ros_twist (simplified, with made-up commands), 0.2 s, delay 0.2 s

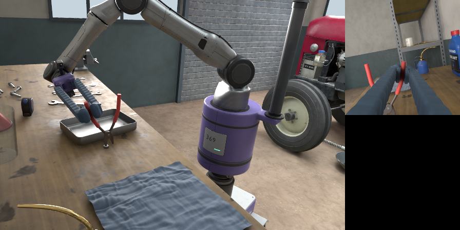R 778 -97 137, 29 96 -3, 91 -29 -30, 8. Camera 1226 577 472, -73 -57 -39, -64 77 7

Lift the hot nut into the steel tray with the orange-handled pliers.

twist: {linear: {x: -0.001, y: -0.001, z: -0.003}, angular: {x: 0.00, y: 0.00, z: 0.00}}
gripper: {position: 0.000}
